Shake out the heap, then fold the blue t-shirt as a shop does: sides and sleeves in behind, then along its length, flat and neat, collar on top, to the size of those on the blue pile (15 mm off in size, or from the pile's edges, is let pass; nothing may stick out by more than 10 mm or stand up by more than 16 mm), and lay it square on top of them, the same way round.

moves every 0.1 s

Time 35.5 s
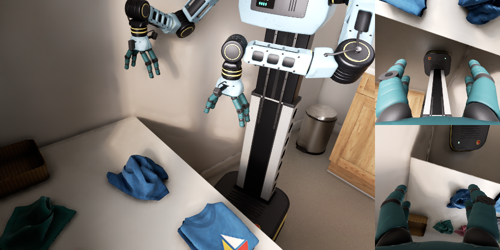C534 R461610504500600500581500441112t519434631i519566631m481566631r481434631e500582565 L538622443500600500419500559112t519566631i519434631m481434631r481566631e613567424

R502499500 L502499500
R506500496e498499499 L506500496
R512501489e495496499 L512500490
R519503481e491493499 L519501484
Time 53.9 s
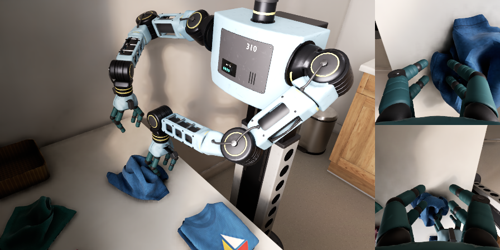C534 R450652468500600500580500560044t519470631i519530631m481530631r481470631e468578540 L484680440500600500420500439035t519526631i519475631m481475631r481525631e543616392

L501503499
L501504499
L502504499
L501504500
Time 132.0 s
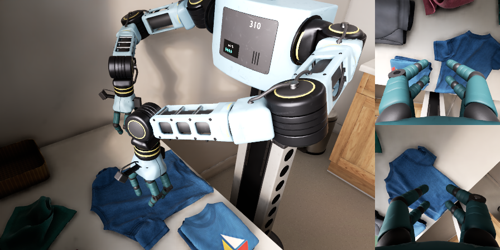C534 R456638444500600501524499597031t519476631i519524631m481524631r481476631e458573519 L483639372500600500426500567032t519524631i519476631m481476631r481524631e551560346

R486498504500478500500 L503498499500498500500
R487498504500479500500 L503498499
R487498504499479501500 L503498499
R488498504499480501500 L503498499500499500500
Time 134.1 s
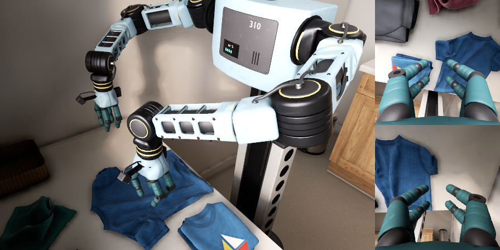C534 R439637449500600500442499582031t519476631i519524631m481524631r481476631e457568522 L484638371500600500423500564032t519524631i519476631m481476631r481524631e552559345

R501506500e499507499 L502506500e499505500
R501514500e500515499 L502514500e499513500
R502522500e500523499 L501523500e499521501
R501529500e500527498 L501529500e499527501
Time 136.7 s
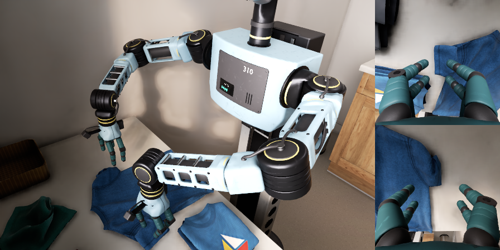C534 R439668445502600498442502582086t519448632i519550632m481550632r481450631e457600520 L484671371500600500423500564032t519524631i519476631m481476631r481524631e552591345

R499501487497500498500 L502506500
R499502487496500498500 L502506500
R500502486496500498500 L501507500500500501500
R500503487496500498500 L501507501
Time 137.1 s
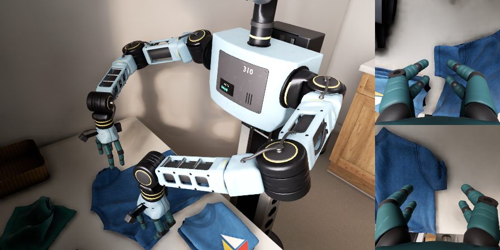C534 R438669441504600494442507581090t519447631i519553632m481552631r481448631e456601517 L484673371500600500423500564032t519524631i519476631m481476631r481524631e552592345

R500504486496500498500 L501508501
R500505487496500498500 L501507500
R501505487496499497500 L501507500
R501506488496499497500 L501507500
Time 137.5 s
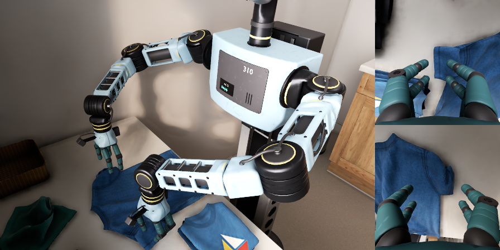C534 R438671436508599490442513581090t519447631i519553632m481552631r481448631e455603515 L484676371500600500423500564032t519524631i519476631m481476631r481524631e552593346

R501507489496499497500 L501508500
R501508490496500498500 L501508500
R502508491496500498500 L501507500
R502508492496500498500 L502507500
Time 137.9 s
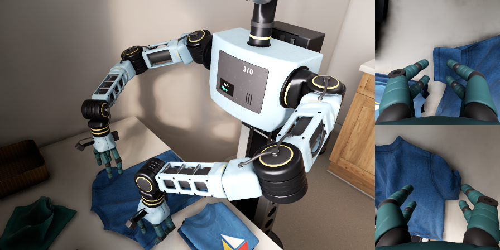C534 R438674433511598486442518580090t519447631i519553632m481552631r481448631e455605512 L484678371500600500423500564032t519524631i519476631m481476631r481524631e551595346

R502508493496500498500 L502506500
R503508494497500498500 L502506500
R503508495497500498500 L501505500
R503507496 L501505500
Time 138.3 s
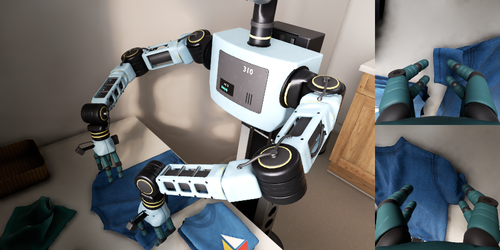C534 R439677430513597482443522579090t519447631i519553632m481552631r481448631e456606511 L484680371500600500423500564032t519524631i519476631m481476631r481524631e551596347

R502506497498500499500 L501504500
hold
hold
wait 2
L501501500
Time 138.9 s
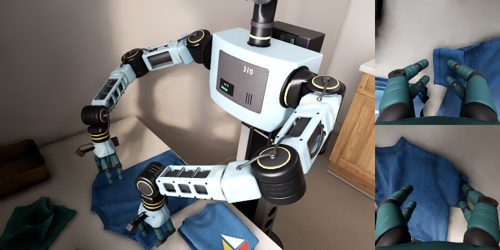C534 R439678430514597481443524579090t519447631i519553632m481552631r481448631e456607511 L484681371500600500423500564032t519524631i519476631m481476631r481524631e551596347

L501502500
L501503500
L501503500
L501504500
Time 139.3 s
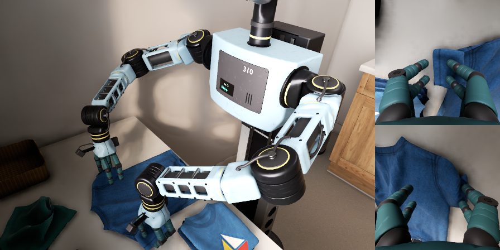C534 R439678430514597481443524579090t519447631i519553632m481552631r481448631e456607511 L484682371500600500423500564032t519524631i519476631m481476631r481524631e551597347

L501504500
L502504500
L502504500
L502504501
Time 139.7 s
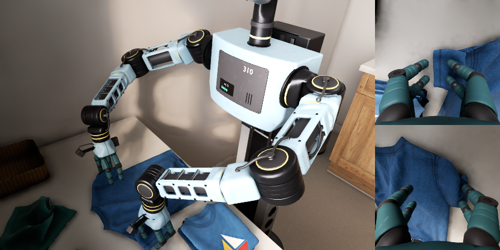C534 R439678430514597481443524579090t519447631i519553632m481552631r481448631e456607511 L484684371500600500423500564032t519524631i519476631m481476631r481524631e551598347

L501504501
L501504501
L501504500
L501504500
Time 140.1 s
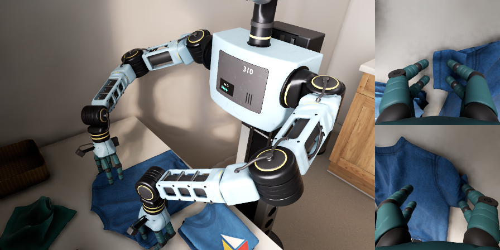C534 R439678430514597481443524579090t519447631i519553632m481552631r481448631e456607511 L484685371500600500423500564032t519524631i519476631m481476631r481524631e550598348

L501504500
L501499500
hold
hold
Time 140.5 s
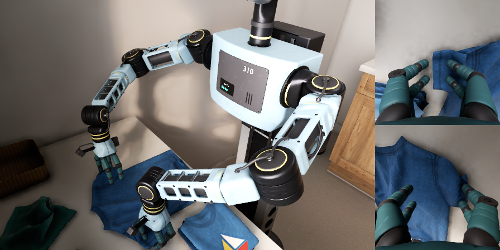C534 R439678430514597481443524579090t519447631i519553632m481552631r481448631e456607511 L484686371499600500423499564032t519524631i519476631m481476631r481524631e551598348

hold
hold
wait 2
R501501500 Lt500500499
R501502500
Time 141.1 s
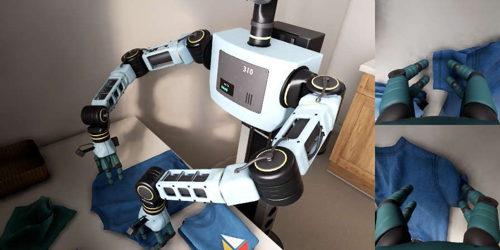C534 R439678430514597481443524579090t519447631i519553632m481552631r481448631e456607511 L484685371500600500423500564032t519524631i519476631m481476631r481524631e550598348

R501503500
R501503500
R501504500 Lt500500501
R501504500
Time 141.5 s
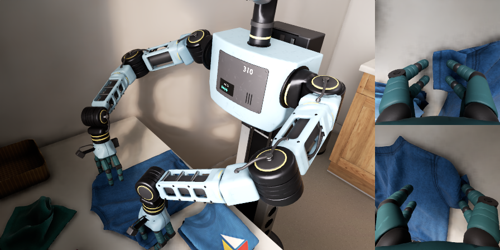C534 R439679430514597481443524579090t519447631i519553632m481552631r481448631e456608511 L484685371500600500423500564032t519524631i519476631m481476631r481524631e550598348

R501504500
R501503500
R502503500
R502503500
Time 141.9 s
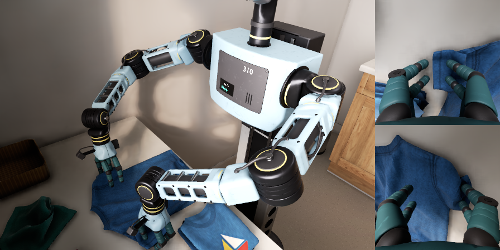C534 R439681430514597481443524579090t519447631i519553632m481552631r481448631e456608510 L484685371499600500423500564032t519524631i519476631m481476631r481524631e550598348

R501504500
R501504500
R501504500
R501504500
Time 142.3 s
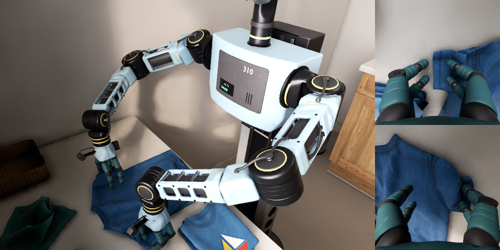C534 R439682430514597481443524579090t519447631i519553631m481552631r481448631e456609510 L484685371499600500423500564032t519524631i519476631m481476631r481524631e550598348

R501504500 Lt500501499
R501499500
Rm500501500
Lt500500501
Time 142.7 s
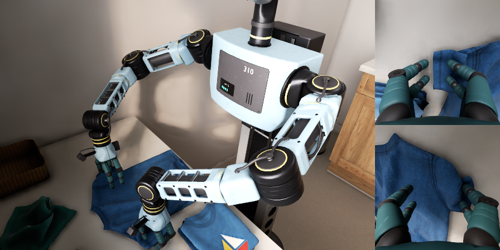C534 R439683430514597481443523579090t519447631i519553631m481553631r481448631e456609510 L484685371499600500423500564033t519525630i519476631m481476631r481524631e550598348

Ri500500499
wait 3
Ri500500501 L501501500
Lt500499499
L501502500
L501503500t500498500i500501500m500502500r500499500
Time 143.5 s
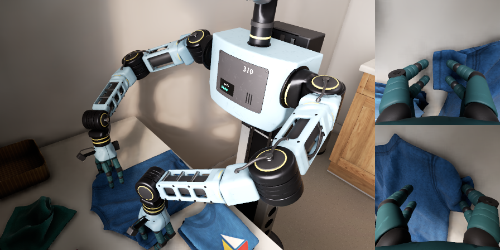C534 R439682430514597481443524579090t519447631i519553631m481553631r481448631e456609510 L484686371499600500423499564032t519524631i519476631m481476631r481524631e550599348

Rm500500499 L501502500t500494499i500508498m500509498r500491498
Lt500490497i500516495m500517495r500484495
R501500500 Lt500487496i500520493m500520493r500480493
Ri500500499 Lt500493498i500511497m500511496r500489497
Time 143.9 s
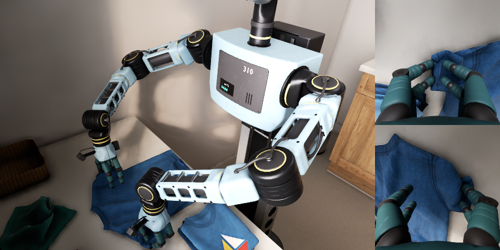C534 R439682430514597481443524579090t519447631i519553631m481553630r481448631e456609510 L484686371499600500423499564009t519514628i519489627m481490628r481510627e550599348

Rm500500501 L501501500t500498500i500502500m500502500r500498500
L501501500t500501502i500496503m500498502r500501502
L501502500t500502502i500495503m500497502r500503502
Li500495502m500497502r500504502
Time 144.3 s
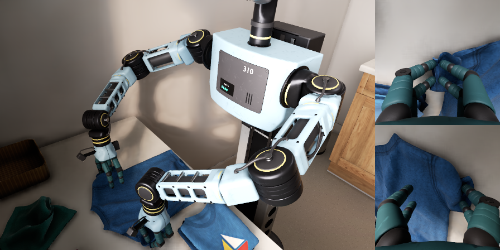C534 R439682430514597481443524579090t519447631i519553631m481553631r481448631e456609510 L484686371499600500423499564006t519511629i519489629m481489629r481510628e550599348

Lt500503502i500497502
Li500498501m500498501r500504502
Lt500504502i500497501m500497501r500505502
Ri500500501 Lt500507502i500495501m500494501r500507502
Lt500508502i500494501m500493501r500509502
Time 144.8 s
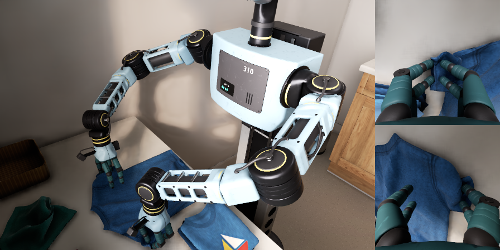C534 R439682430514597481443524579090t519447631i519553631m481553631r481448631e456609510 L484686371499600500423499564013t519513629i519484630m481485630r481513629e550599348

Lt500509502i500495501m500493501r500509502
Lt500508502i500496501m500494501r500508502
L501502500t500505502i500500501m500497501r500505502
Lt500500501i500504499m500503499r500500501
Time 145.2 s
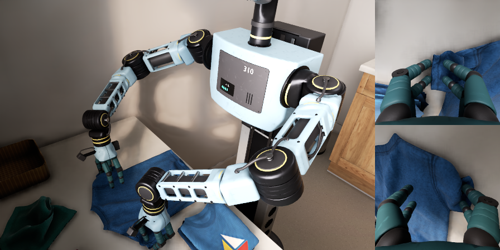C534 R439682430514597481443524579090t519447631i519553631m481553631r481448631e456609510 L484686371499600500423499564020t519518630i519481631m481480631r481518630e550599348

Rm500500499 Lt500495499i500510497m500511497r500492498
Ri500500499 Lt500491497i500515494m500517494r500486495
Lt500489496i500516494m500517494r500484494
Lt500491497i500513495m500513495r500487495
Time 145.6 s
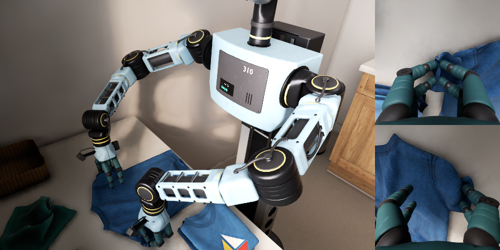C534 R439682430514597481443524579090t519447631i519553631m481553630r481448631e456609510 L484686371499600500423499564001t519510628i519493628m481492628r481509628e550599348

Lt500496499i500506498m500507498r500493498
Ri500501500 L502501500t500498501i500502500m500503500r500496500
Rm500500501 L502502500t500500501i500500501m500501500r500499500
Li500499501m500500501r500500501
Lt500501501i500499501m500500501r500501501
Li500498501m500499501r500502501
Lt500499502i500500502m500501501r500500502
Lm500502501
L502502499t500498502i500502502m500503501r500499502
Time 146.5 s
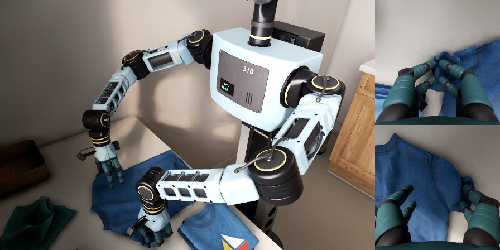C534 R439682430514597481443524579091t519447631i519554631m481553631r481448631e456609510 L484686371499600500423499564002t519509631i519491631m481491631r481508630e550599348

Lt500497501i500503501m500504501r500498502
Lt500496500i500505500m500505500r500497501
Lt500500499i500506499m500507499r500495500
L502503499t500500499i500505499m500508498r500499499
Lt500494497i500508496m500510495r500492496
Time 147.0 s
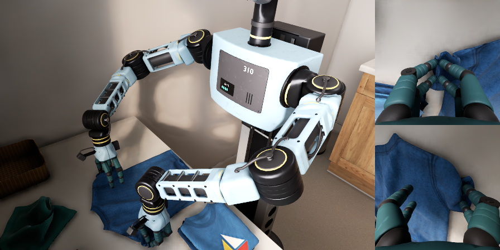C534 R439682430514597481443524579091t519447631i519554631m481553631r481448631e456609510 L484686371499600500423499564001t519510631i519493632m481492633r481509632e550599348

Rm500500499 L502503500t500484493i500520489m500522488r500479489
L502502500t500477488i500530479m500532478r500468480
Lt500475486i500533476m500535475r500465477
hold
hold
Ri500499501m500500501
hold
L502503500
hold
hold
hold
R501501500
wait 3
R501501499
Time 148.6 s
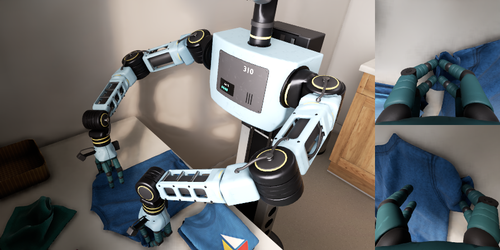C534 R439683430514597481443524579090t519447631i519553631m481553631r481448631e456609510 L484686371499600500423499564000t519509631i519494631m481493632r481508631e550599348

R501501500500501500500m500501499
R500501500500503500500
R500501501500505500500
R499501502499506500500i500500499
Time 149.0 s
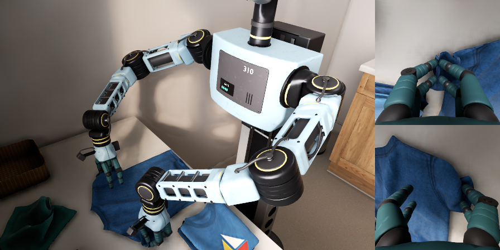C534 R439683430513597481446523581089t519447631i519552631m481553631r481448631e456609510 L484686371499600500423499564000t519509631i519494631m481493632r481508631e550599348

R498501503499507500500
R498502503499509499500
R498502503500510499500m500500501
R498502504500510499500
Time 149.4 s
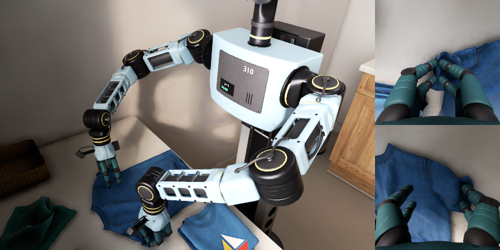C534 R437683431511597479454524586089t519447631i519552631m481553631r481448631e457609511 L484686371499600500423499564000t519509631i519494631m481493632r481508631e550599348

R497502504500510500500i500502500
R497502505500511500500m500501500
R497503505499511500500m500502500
R497503505499511500500
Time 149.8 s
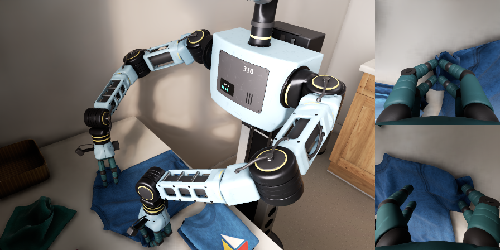C534 R436683432508597478464523591090t519447631i519553631m481551631r481448631e457608513 L484686371499600500423499564000t519509631i519494631m481493632r481508631e550599348

R497503504499511500500i500501501m500503500
R497503505499510500500
R497503505499510499500m500504500
R498503505499509499500i500502500
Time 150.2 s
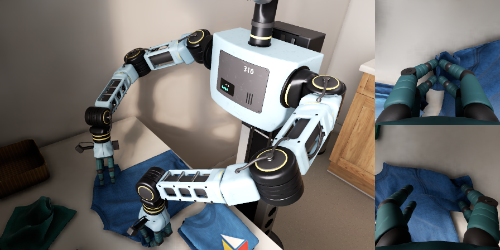C534 R435683433506597478474523594089t519447631i519552632m481552631r481448631e457608515 L484686371499600500423499564000t519509631i519494631m481493632r481508631e550599348

R498503505499508499500
R498503504499507500500m500503499
R499503503499506500500m500503499
Ri500503499
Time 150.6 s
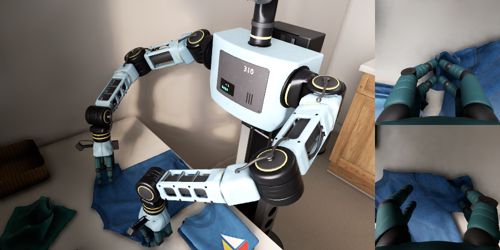C534 R434683434504597477482523596089t519447631i519552632m481553631r481448631e458608516 L484686371499600500423499564000t519509631i519494631m481493632r481508631e550599348

Ri500504499
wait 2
Rm500502500
R501502501 L501502500500499500500
R500502501499501500500 L502502499500498500500
